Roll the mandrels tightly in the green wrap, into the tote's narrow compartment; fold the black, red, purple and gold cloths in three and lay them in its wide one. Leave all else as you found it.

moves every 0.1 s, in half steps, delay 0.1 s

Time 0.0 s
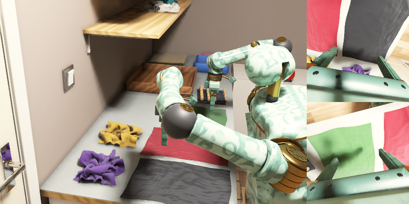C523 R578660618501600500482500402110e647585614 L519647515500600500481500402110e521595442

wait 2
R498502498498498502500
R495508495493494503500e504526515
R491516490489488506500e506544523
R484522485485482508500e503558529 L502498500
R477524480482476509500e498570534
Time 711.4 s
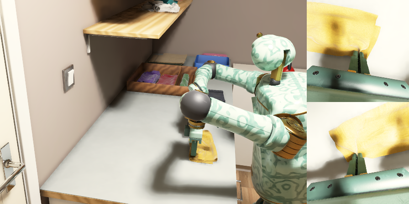C523 R553683584498600500487500401012e578625652 L548681542498600501486500401013e536598476

R500504502498498500508 L502504498502500500507
R500502502 L502504498
R501502504500500500508 L502502500500500500509
R501500506
R501500506500500500508 L500500500500500500508
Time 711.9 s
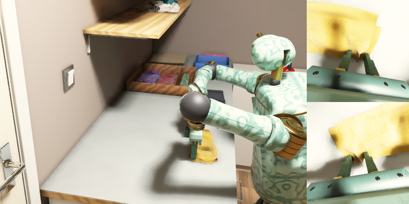C523 R553684585498600499488498401034e579627653 L548683542499600502487501401034e536599475

R499500506
R499500504 L502500500
hold
hold
R502498500
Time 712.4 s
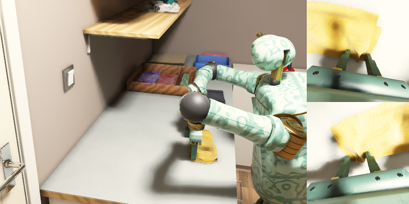C523 R553684586498600499488498401042e580627654 L548683542499600502487501401042e536600475

hold
R502500500
R500502500 L500502500
R500504500 L500504500
R500506500 L500506500
R502506500 L502504500
R502506500 L502504500
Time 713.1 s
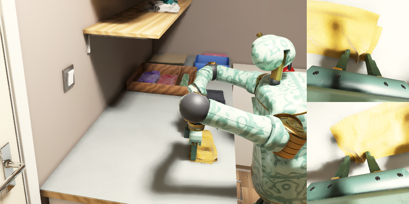C523 R553685586498600499488498401042e580628654 L548684542499600502487501401042e535600476

R500506498 L502506498
L500506500
R502506500500500500494 L500506500500500500494
R500506498 L502506500
R500506498500500500495 L502506500500500498494
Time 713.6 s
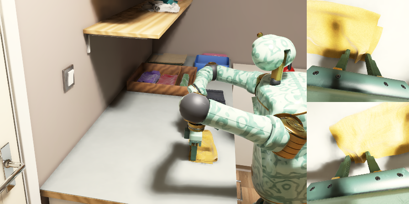C523 R553685586498600499488499401037e580628654 L548684542498600501487501401038e535600476

R501504496 L502506502
R501504496498500500495 L502504502502500500495
hold
R500506498500500500495 L500504502500500500494
R501506496
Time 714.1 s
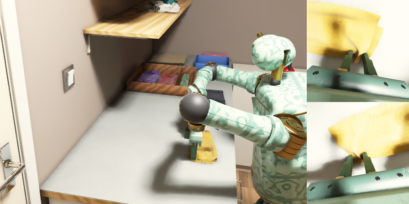C523 R553685586498600499488499401028e580628653 L548684542498600502487502401028e535600476

R501504496500500500495 L500506502500500500496
hold
R500506498498500500494 L502504502500500500494
hold
R500504498500500500495 L500506502500500498495
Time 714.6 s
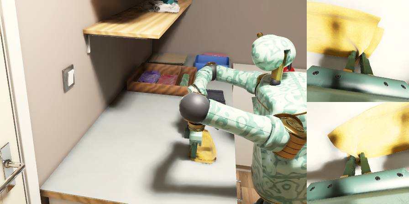C523 R553685585498600499488499401014e579628653 L548684543498600502487501401014e535600477

hold
R498506498500500500497 L500504500500500500497
L500506502
R500506498500500500497 L500506502500500500497
hold
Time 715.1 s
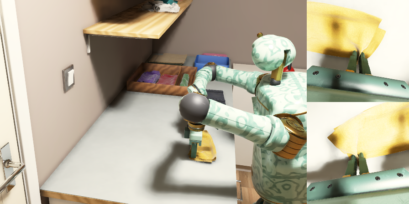C523 R553685584498600498488498401008e579628652 L548684543499600502487502401008e535601477

R500506500500500500497 L500506498
hold
L500506500498502500497
R500504500502500500504
hold
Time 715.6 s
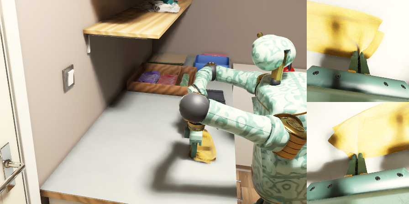C523 R553685584498600498488498401003e578628652 L549684544499600502487502401004e535601477

L500506498500502500504
hold
R500506502
hold
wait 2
R500498502 L500498498498500500500
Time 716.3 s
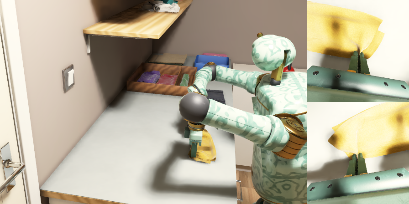C523 R553685584498600498488498401003e578628652 L549684544499600502487502401004e535601477

R500488502504500501500 L498490500498500502500
R498476502 L498478500497502504500
R498468500504500503500 L498468498497502504500
R492458499503500507500 L490458496497502506500
R484450499503500509500 L480450497499502508500
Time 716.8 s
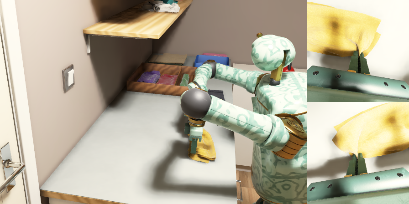C523 R552680583497600500488500401003e577624651 L548679544496600501486501401004e536597477

R472438499502502511500 L470440495498502510500
R466432496502502512500 L463434494500500514500
R464430494502502514500 L459432493502500514500
R463432494504502515500 L459432491502502514500
R465434492504502515500e494466485 L461436488499502516500
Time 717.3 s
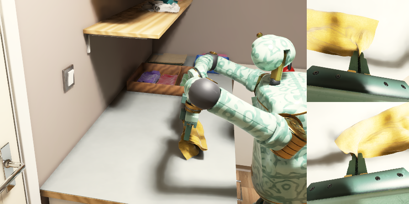C523 R544664582486599501487500401003e577613649 L539663543486599502485500401004e541588473

R467436489503502517500 L462438486501502516500
R470438485503504517500 L462440486501504516500
R468438483503506519500 L460440481501504516500
R468440483503506519500 L463444480501504516500
R472446483503506517500 L466448482501504516500
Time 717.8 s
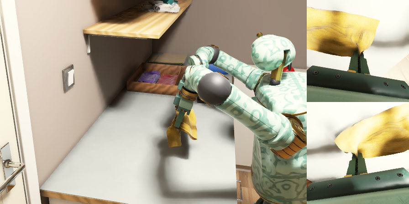C523 R535648578471596504484500401003e575603644 L528646539472596505483500402004e546581466

R478456486504506513500 L472460485502504512500
R486468490503504509500 L480470487500502510500
R491482494501502506500 L489484492
hold
hold
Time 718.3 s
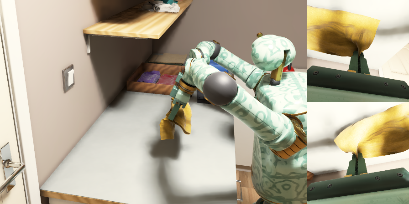C523 R530639575463593507481500402003e574596639 L523638537464593507481500402004e549579461

L502500498500502500500
L502500498
hold
hold
hold
